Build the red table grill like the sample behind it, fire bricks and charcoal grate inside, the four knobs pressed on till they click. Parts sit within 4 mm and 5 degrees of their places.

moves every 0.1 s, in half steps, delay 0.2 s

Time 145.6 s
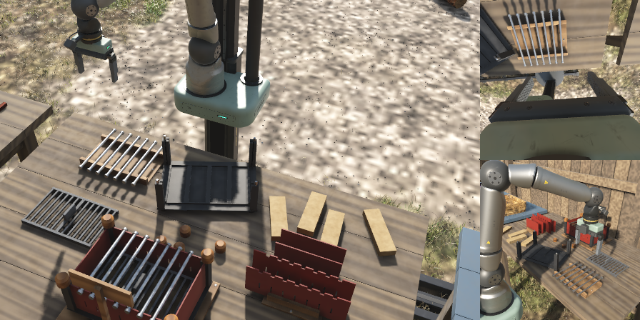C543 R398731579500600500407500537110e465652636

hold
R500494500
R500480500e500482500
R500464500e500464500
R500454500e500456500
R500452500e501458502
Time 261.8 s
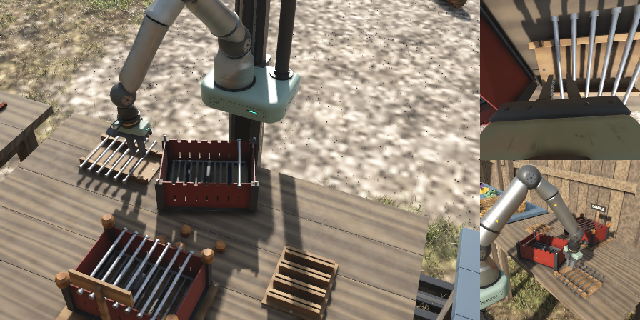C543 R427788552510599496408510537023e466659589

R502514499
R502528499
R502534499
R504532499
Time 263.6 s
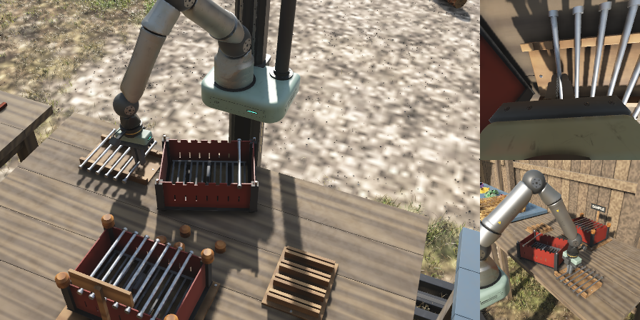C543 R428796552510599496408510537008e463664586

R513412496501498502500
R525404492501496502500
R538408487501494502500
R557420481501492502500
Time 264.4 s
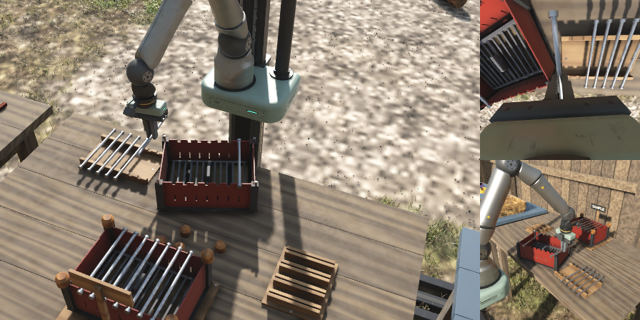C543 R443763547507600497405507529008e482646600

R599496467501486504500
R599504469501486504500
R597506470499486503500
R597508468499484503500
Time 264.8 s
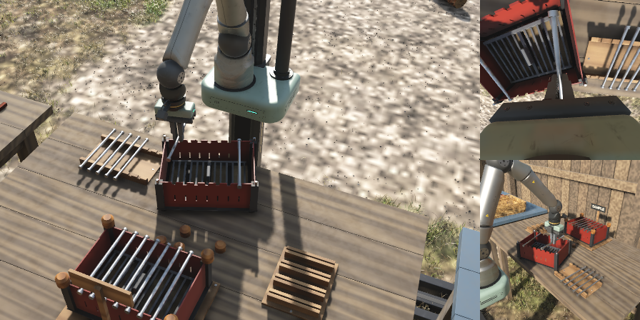C543 R464761540504600499402504519008e492643603

R597510468501484504500
R593512469501486504500
R586510474501488502500
R571508479501490502500
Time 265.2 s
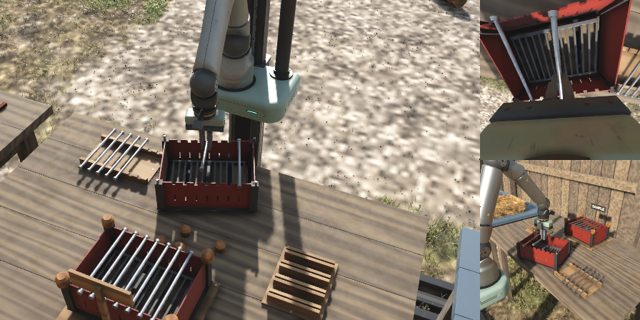C543 R486763533501600499400501507008e499644601

R553510482501492502500
R530514490
R511516496500498500500
R502516499
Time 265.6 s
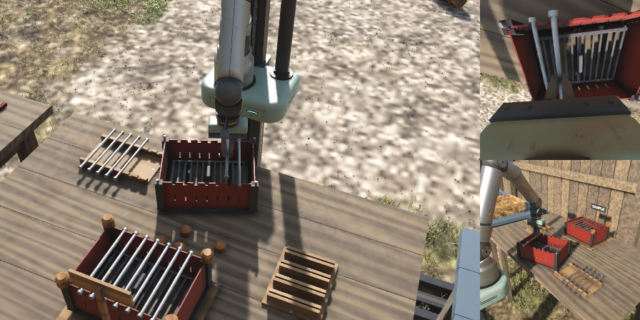C543 R500765529500600500400500500008e504646596

R500516500
hold
R500502500
hold
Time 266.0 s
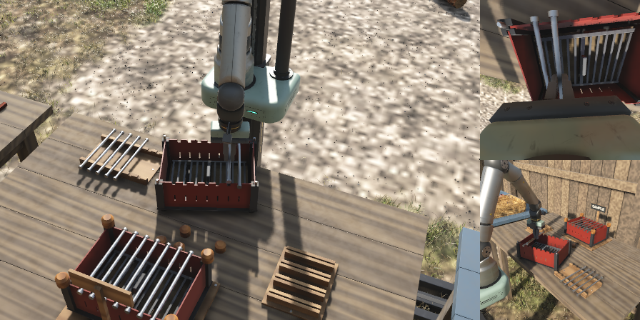C543 R501769529500600500400500500008e505647594

hold
R500508500
R500516500
R500518500
R498514501
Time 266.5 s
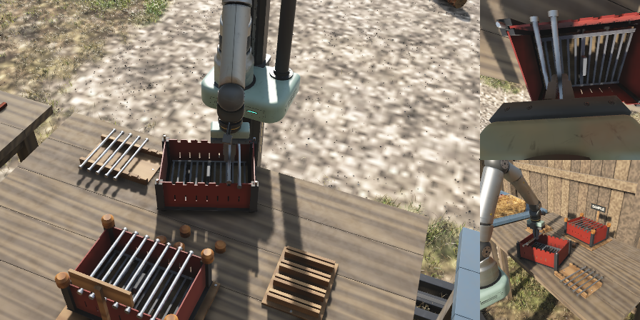C543 R501769529500600500400500500008e505647593

R498512501
R500512500
hold
hold
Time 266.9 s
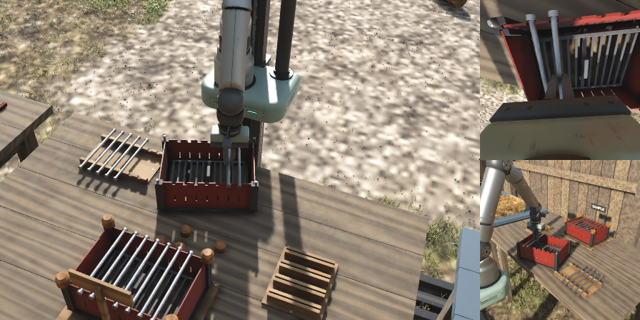C543 R501773529500600500400500500008e504649591

R500502500500500500512
hold
hold
hold
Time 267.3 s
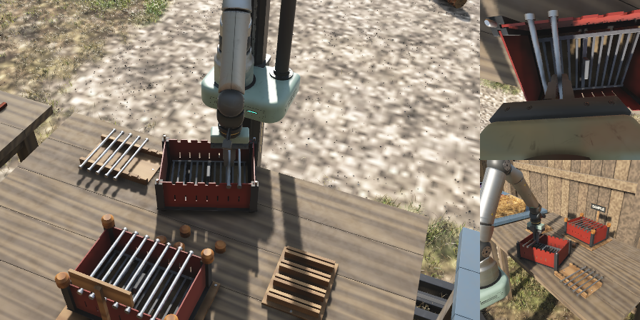C543 R501774529500600500400500500016e505649590

hold
hold
hold
R500478500e509492514
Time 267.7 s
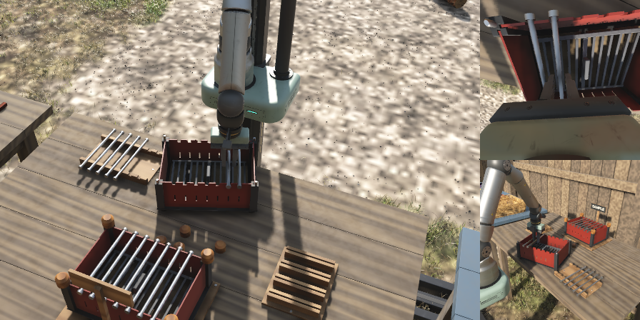C543 R501774529500600500400500500020e505649590

R498460501
R491456505500502500500
R473464509500504500500
R446474516500508500500
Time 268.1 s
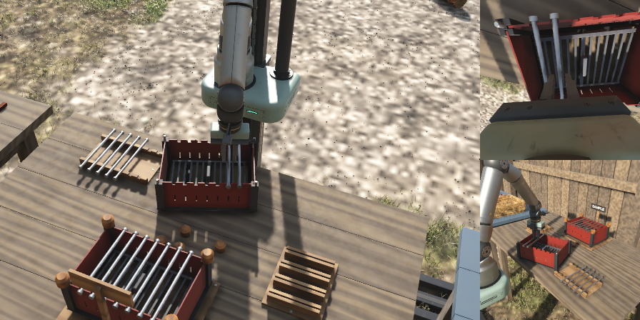C543 R500769529500600500400500500020e506647593

R420484526500510500504
R405492531500512500500
R399498533500514500500
R399502531500514500500
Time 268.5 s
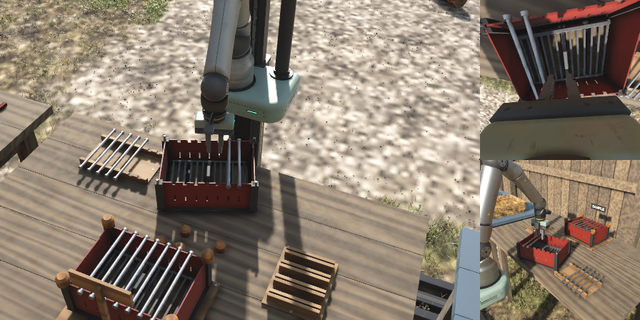C543 R489764532500600500400500505023e502645599

R399506531500514500500
R399508533500514500500
R399510533500514500500
R399512533501514502500
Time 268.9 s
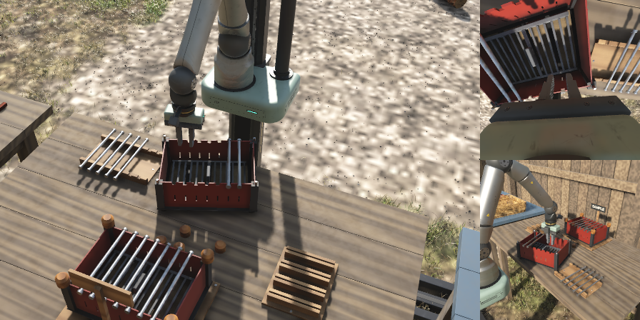C543 R465764540500600500401500517024e494644601

R401516533501514502500
R403522530500512500500
R403532530500512500500
R411544529500512500500
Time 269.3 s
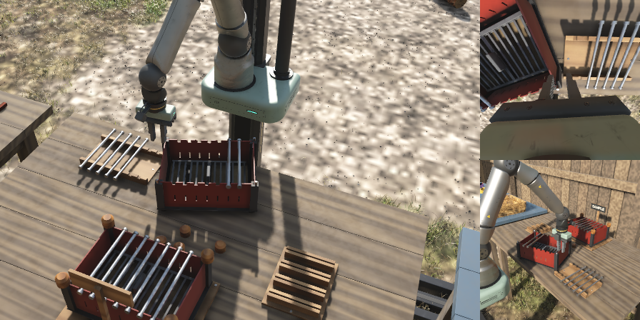C543 R443767547500600500404500527024e486646599

R420554526500512500500
R439562518501508502500
R462564513501504502500
R481550506500502500500
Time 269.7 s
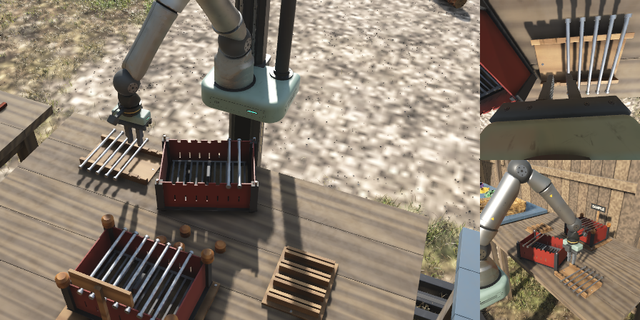C543 R424778554500600500407500536024e474652594

R492534503
R498516501
hold
R500500500
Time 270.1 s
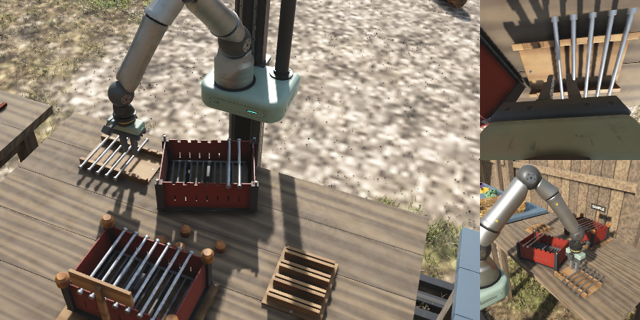C543 R420788555500600500407500537024e466659589

hold
hold
hold
R500512500
R500526500
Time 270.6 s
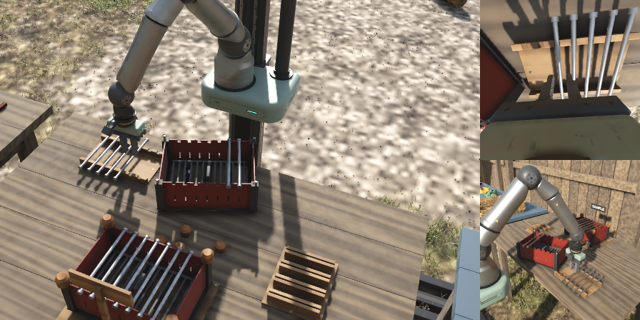C543 R420788555500600500407500537024e466659589

R500534500
R500534500
R500526500
R500518500
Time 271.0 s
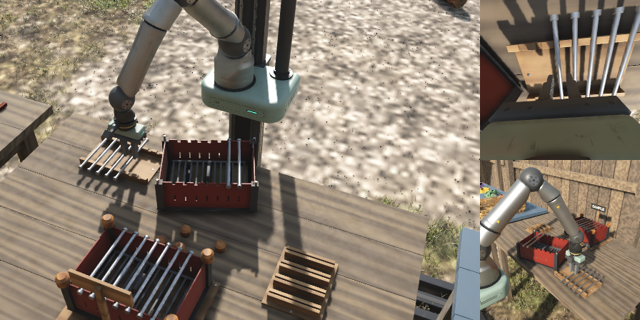C543 R420792555500600500407500537024e464662587

hold
R500502500
R500500500500500500476
hold
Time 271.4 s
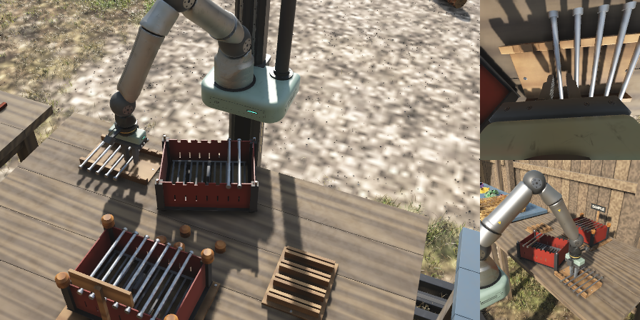C543 R420797555500600500407500537024e462664585

hold
hold
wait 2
R500478500
R502450499
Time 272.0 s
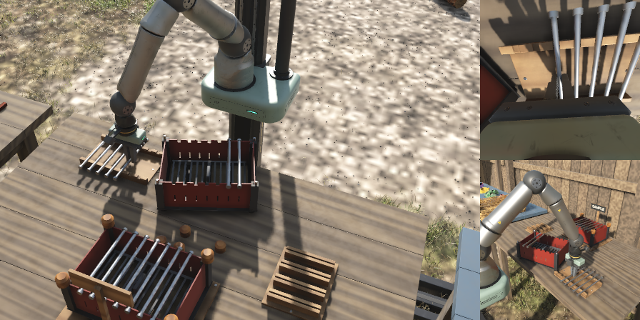C543 R420797555500600500407500537008e462664585

R511422496
R523408492500498500500e557450532
R544408486500494500500
R562416477500490500500
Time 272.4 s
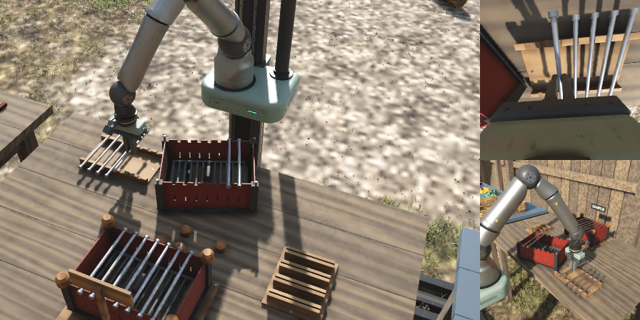C543 R421784554500600500407500537008e467658589

R577434472500488500500
R591452468502486499500
R598466464502484499500
R599478463500484500500
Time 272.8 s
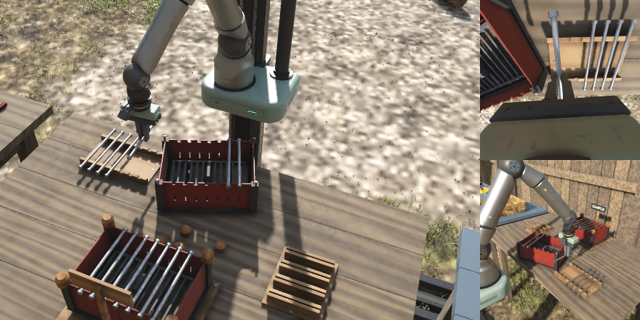C543 R436768549500600500404500530008e481648597

R602486464500484500500
R603492462499484498500
R603496462499484498500
R603498462500484500500
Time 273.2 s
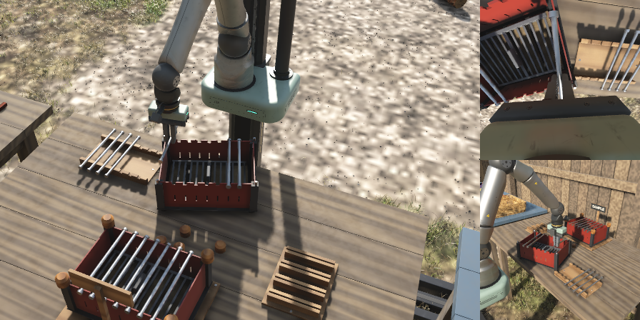C543 R458763541500600500402500518008e491645600

R602500464500486500500
R596502466500486500500
R581506471500488500500
R564510477499490498500
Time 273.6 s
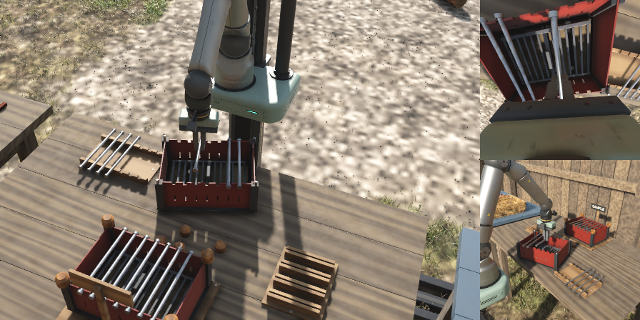C543 R481763533500600500400500506008e498645599

R537516486499494498500
R517520494
R506520498
R500518500
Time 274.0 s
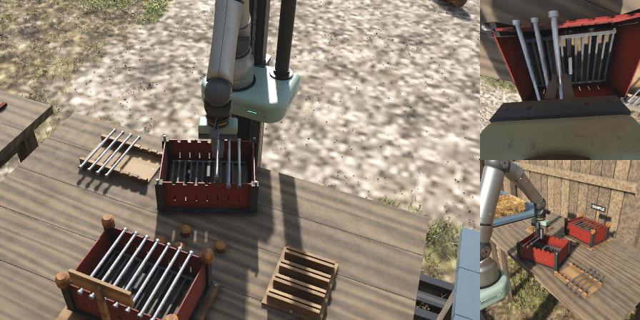C543 R492766529500600500400500500008e502646596

hold
hold
hold
R499508498
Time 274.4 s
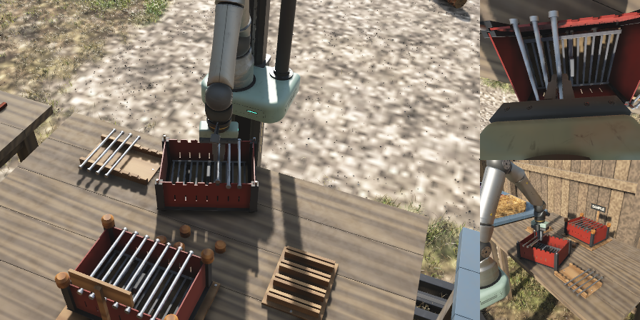C543 R493769529500600500400500500008e502647593

R498516501
R498518501
R500516500
R500514500
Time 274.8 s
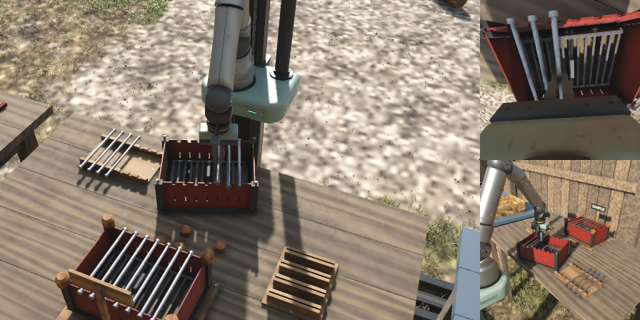C543 R492771529500600500400500500008e502648592

R500512500
hold
hold
R500502500500500500512
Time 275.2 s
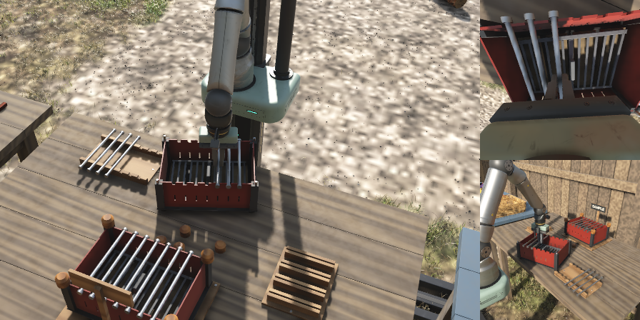C543 R492774529500600500400500500008e502649590

hold
hold
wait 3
R500480500
R498458501
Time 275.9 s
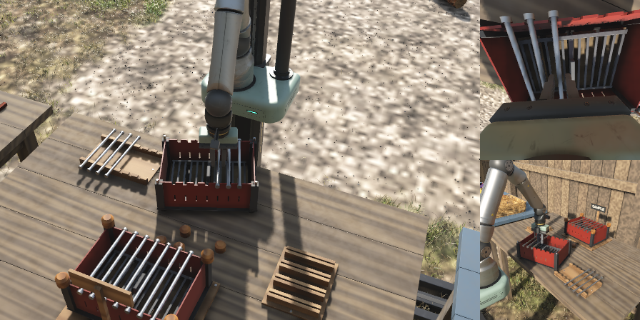C543 R492774529500600500400500500020e502649590

R489448506500502500500
R474452511500504500500
R443466519500508500500
R419482529500512500504
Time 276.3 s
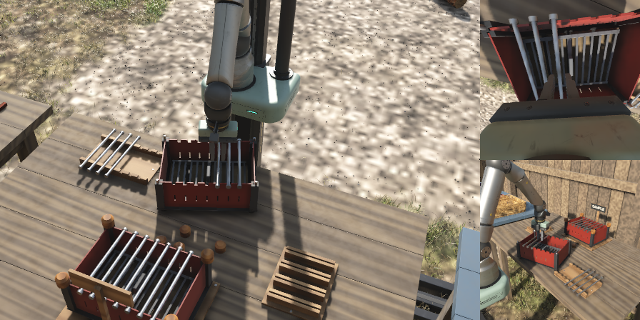C543 R492767529500600500400500500020e501647595

R406496535500512500500
R402504536500512500500
R402510536500514500500
R404514534500514500500
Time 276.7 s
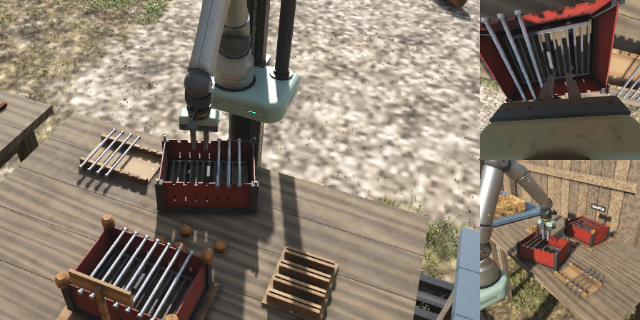C543 R476762535500600500400500508024e497644600

R404516534501514502500
R404518534501512502500e468512487
R404520536500512500500e465514484
R404524536500514500500
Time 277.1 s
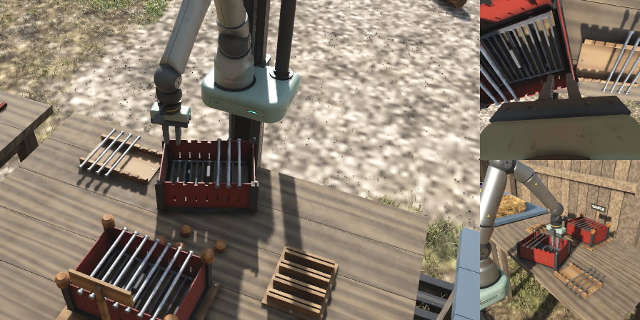C543 R454765543500600500402500519024e489645600

R404528534500514500500
R408532533501512502500
R412540533501512502500
R419548529500512500500
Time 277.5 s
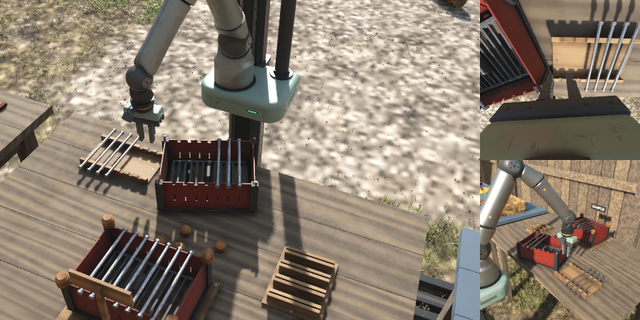C543 R433770550500600500404501528024e480649596

R435554521500508500500
R455554517500506500500
R476544510
R489532504
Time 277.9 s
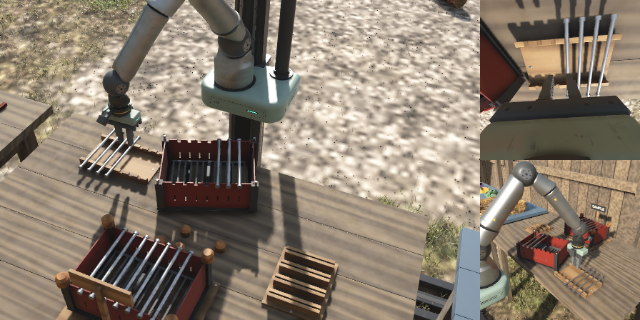C543 R416780556501600500407500536024e467656592

R496516499
R500506500
R502500499
hold
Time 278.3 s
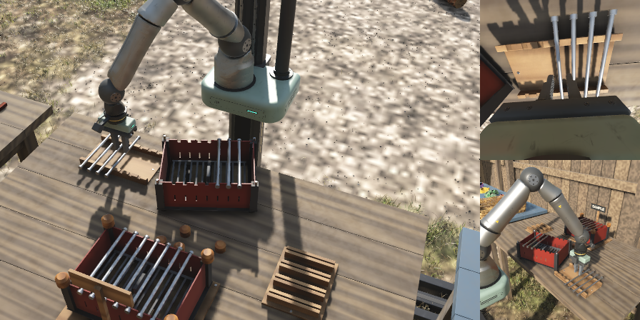C543 R412788558500600500407500537024e462661589

hold
hold
R500514500
R502526499
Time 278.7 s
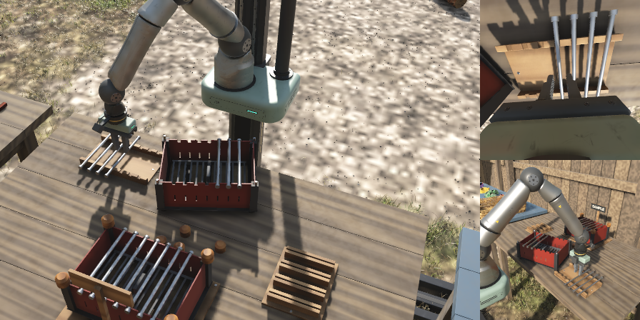C543 R412788558500600500407500537024e462661589

R500532500
R500532500
R500528500
R500520500
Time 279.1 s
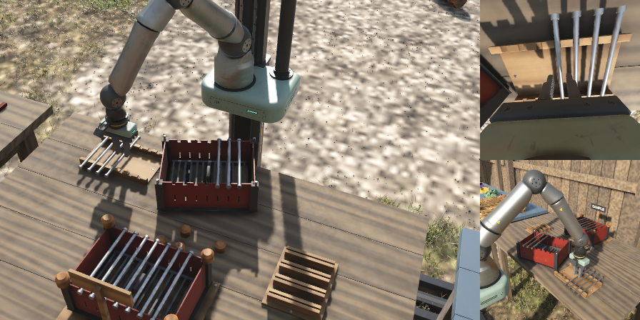C543 R413793558500600500407500537024e461663588

hold
hold
R500500500498500501476
hold
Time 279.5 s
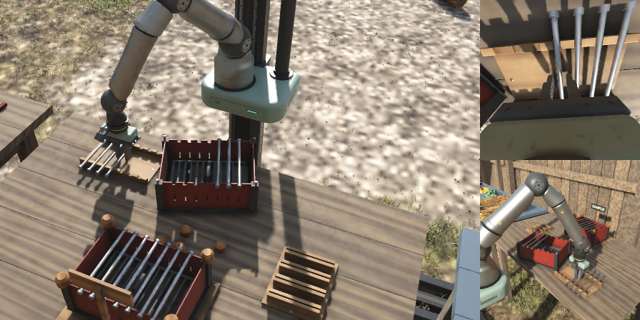C543 R413797558500600500407500537024e459666586

hold
hold
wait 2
R500476500
R502452499
